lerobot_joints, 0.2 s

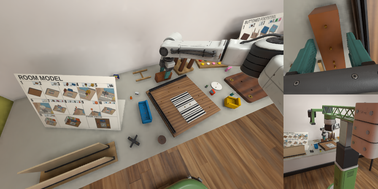R joints 48 81 -106 81 83 -73 -55, 919 -147 58, 0 0 -100, -100 0 0, 57. Torso joints 410. Base. Head -20 57. Camera 508 171 558, 51 -18 -84, -34 -94 0
{"j1.pos": 47.6, "j2.pos": 80.8, "j3.pos": -105.8, "j4.pos": 80.5, "j5.pos": 83.1, "j6.pos": -72.8, "j7.pos": -54.5, "grip.pos": 61, "t1.pos": 410.2, "forward.pos": 0.0, "left.pos": 0.0, "turn_left.pos": 0.0, "pan.pos": -20.0, "tilt.pos": 57.4}

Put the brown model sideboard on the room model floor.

{"j1.pos": 47.2, "j2.pos": 79.9, "j3.pos": -106.0, "j4.pos": 79.6, "j5.pos": 82.6, "j6.pos": -72.3, "j7.pos": -54.9, "grip.pos": 61, "t1.pos": 410.3, "forward.pos": 0.0, "left.pos": 0.2, "turn_left.pos": 0.0, "pan.pos": -20.0, "tilt.pos": 57.4}
